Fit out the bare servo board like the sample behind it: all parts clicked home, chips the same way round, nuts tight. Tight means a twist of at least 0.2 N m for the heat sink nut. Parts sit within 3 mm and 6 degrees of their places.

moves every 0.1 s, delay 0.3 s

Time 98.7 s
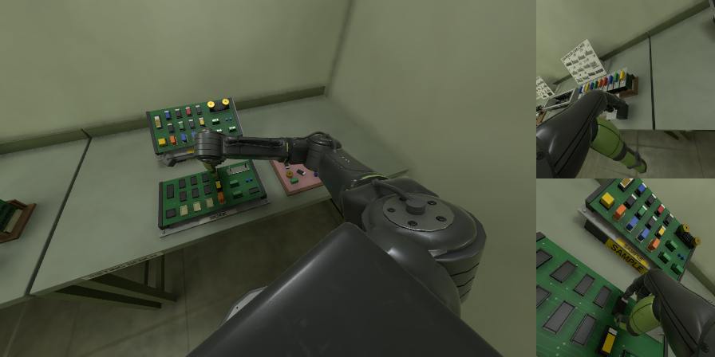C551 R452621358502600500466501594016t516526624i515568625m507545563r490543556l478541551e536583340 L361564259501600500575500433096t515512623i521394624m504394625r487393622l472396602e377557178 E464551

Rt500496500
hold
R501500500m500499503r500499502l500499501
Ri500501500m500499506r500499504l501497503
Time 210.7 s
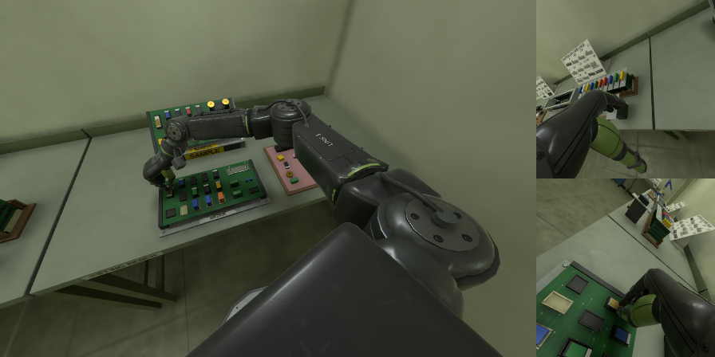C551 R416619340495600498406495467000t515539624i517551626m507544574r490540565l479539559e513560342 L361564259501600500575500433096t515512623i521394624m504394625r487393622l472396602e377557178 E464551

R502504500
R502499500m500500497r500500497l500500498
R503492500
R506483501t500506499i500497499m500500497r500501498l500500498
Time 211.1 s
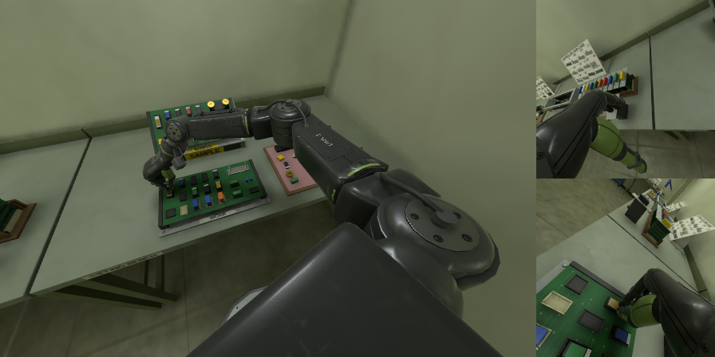C551 R416619340496600499406495467000t515539624i517550625m507544569r490540561l479540555e513560342 L361564259501600500575500433096t515512623i521394624m504394625r487393622l472396602e377557178 E464551

R511476502
R530480506500499501500t500501499i499504501m500500501r500501501l500500501e527487510
R551487510500498500500t500489500i498517502m500499505r500499503l500499504e547490512 Le500500500
R562493513499498500500t500481500i498525501m500500506r500499506l500499503e557496510
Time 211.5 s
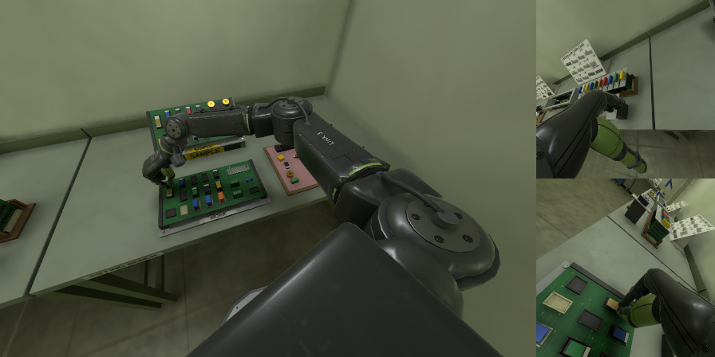C551 R418615340496600498406496467000t515538625i517549625m507544566r490540559l479540553e517557343 L361564259501600500575500433096t515512623i521394624m504394625r487393622l472396602e378557178 E464551

R565496514499498500500t500482500m499500506e559500505
R566500514499497499500i499516498r500501503l500500502e556502501
R565499514500497499500i500506498m500500502r500500502e556500496 Le500500500
R565500513500496499500t501498500i500501499r500500501e553502492
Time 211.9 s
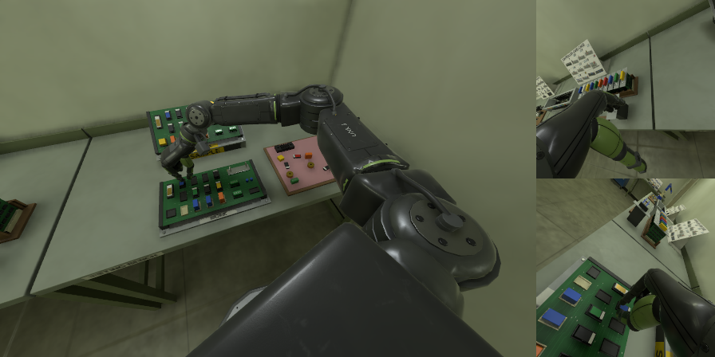C551 R439611345495600498406495465015t514525625i515566628m507544571r490540563l478539556e540555347 L361565259501600500575500433096t515512623i521394624m504394625r487393622l472396602e378557178 E464551

R564498514500496500500l501500502e552499488
R565501514499497499500
R565499514500497499500
R565499514500496499500
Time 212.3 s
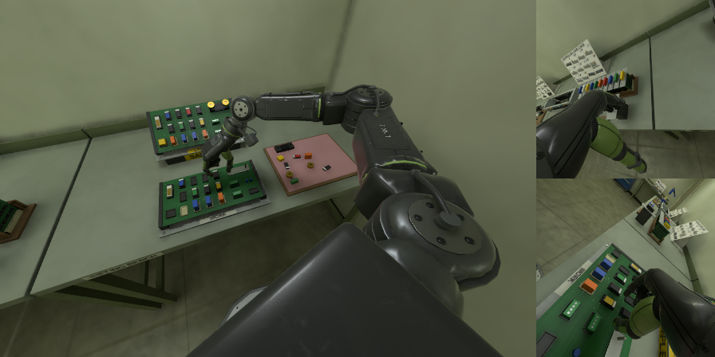C551 R470610351496600499408496460026t515518625i515575625m506544574r491540566l479539559e564555343 L361565259501600500575500433096t515512623i521394624m504394625r487393622l472396602e377557178 E464551

R565500514499496499500
R565500514499496499500
R565500514500497500500
R565499514500497500500
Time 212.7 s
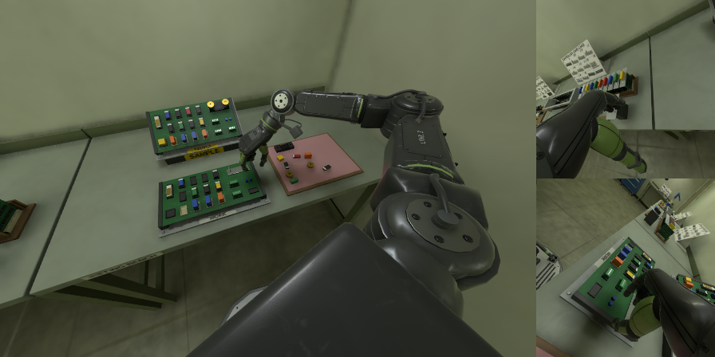C551 R495610357497600499410496456027t515518625i515575625m506544574r491540566l479539560e584555334 L361564259501600500575500433096t515512623i521394624m504394625r487393622l472396602e377557178 E464551

R565499514500497499500
R564500514500497499500
R563501514500497499500
R561504514
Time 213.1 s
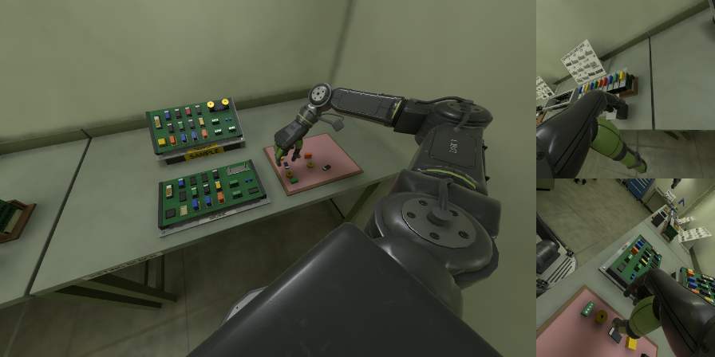C551 R526610364497600499413496451027t515518625i515575625m506544574r491540566l479539560e596553324 L361564259501600500575500433096t515512623i521394624m504394625r487393622l472396602e377557178 E464551

R556509512500498499500
R538516508
R518520504500499499500
R505513501
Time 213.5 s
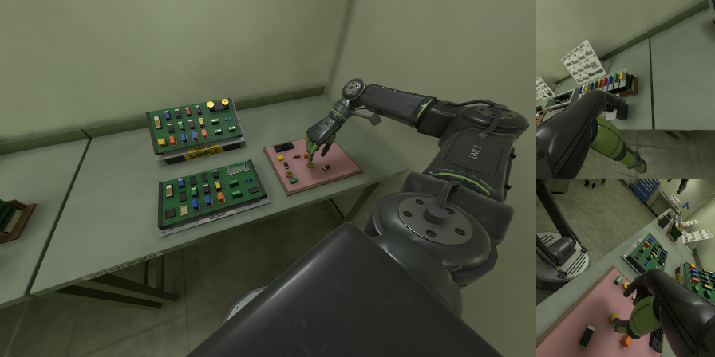C551 R553612370497600498414497448027t515518625i515575625m506544574r491540566l479539560e601552319 L361564259501600500575500433096t515512623i521394624m504394625r487393622l472396602e377557178 E464551

hold
hold
hold
hold
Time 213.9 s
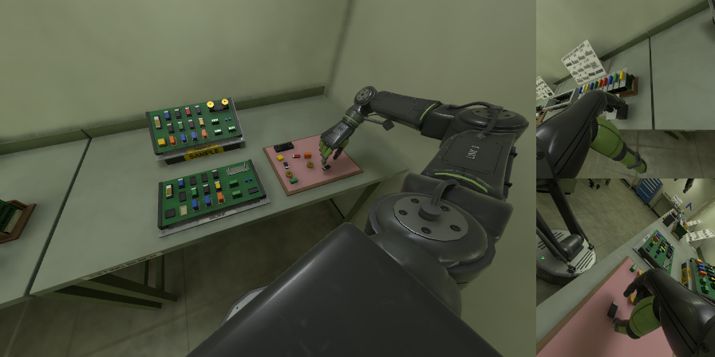C551 R558618371497600498415497448027t515518625i515575625m506544574r491540566l479539560e600553320 L361564259500600500575500433096t515512623i521394624m504394625r487393622l472396602e377557178 E464551

hold
R499499499
R498499499
hold
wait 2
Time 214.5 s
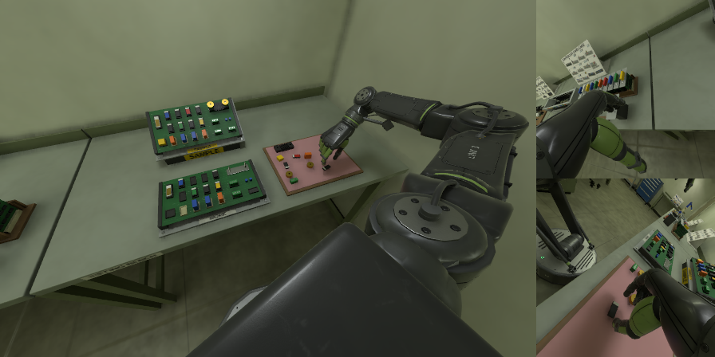C551 R558618370498600498415497448027t515518625i515575625m506544574r491540566l479539560e600553320 L361564259500600500575500433096t515512623i521394624m504394625r487393622l472396602e377557178 E464551

R500508499
R500516499t500502500
R500519499t500506499i500495500m500500499l500500499
R500517499t500505500i500496500m500500501l499500500
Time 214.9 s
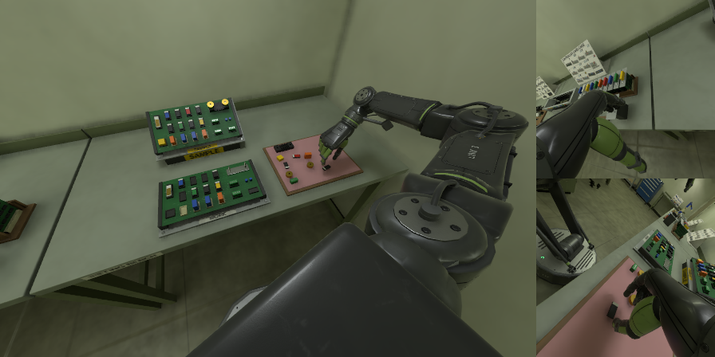C551 R557621370498600498415497448027t515518625i515575625m506544574r491540566l479539560e600553320 L361564259500600500575500433096t515512623i521394624m504394625r487393622l472396602e377557178 E464551

R501511499t500505500i500495500m500500501l499500500
R500504499t500503500i500496500l500500501
Rt500504500i500496500l501500500
Ri500495500
